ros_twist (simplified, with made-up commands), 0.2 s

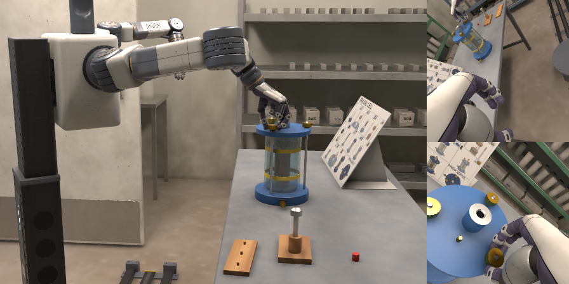R 546 -286 253, 0 1 -100, 89 -46 0, 22, tips 16 27 125, 24 65 126, 6 65 125, -10 43 56, -22 42 51. L 565 456 332, 0 0 -100, 11 99 0, 39, tips 15 -20 125, 23 -73 125, 7 -74 125, -10 -40 66, -21 -39 59. Base. Camera -369 -1624 577, 46 86 -23, 88 -47 0

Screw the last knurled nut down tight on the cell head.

right_twist: {linear: {x: 0.000, y: -0.002, z: -0.005}, angular: {x: 0.02, y: 0.02, z: -1.96}}
right_gripper: {position: 0.007}
right_thumb: {thumb_x: 0.000, thumb_y: 0.000, thumb_z: 0.000}
right_index: {index_x: 0.000, index_y: 0.000, index_z: 0.000}
right_middle: {middle_x: 0.000, middle_y: 0.000, middle_z: 0.000}
right_ring: {ring_x: 0.000, ring_y: 0.000, ring_z: 0.000}
right_little: {little_x: 0.000, little_y: 0.000, little_z: 0.000}
left_twist: {linear: {x: 0.000, y: 0.000, z: 0.000}, angular: {x: 0.00, y: 0.00, z: 0.00}}
left_gripper: {position: 0.039}
left_thumb: {thumb_x: 0.000, thumb_y: 0.000, thumb_z: 0.000}
left_index: {index_x: 0.000, index_y: 0.000, index_z: 0.000}
left_middle: {middle_x: 0.000, middle_y: 0.000, middle_z: 0.000}
left_ring: {ring_x: 0.000, ring_y: 0.000, ring_z: 0.000}
left_little: {little_x: 0.000, little_y: 0.000, little_z: 0.000}
cmd_vel: {linear: {x: 0.000, y: 0.000}, angular: {z: 0.00}}
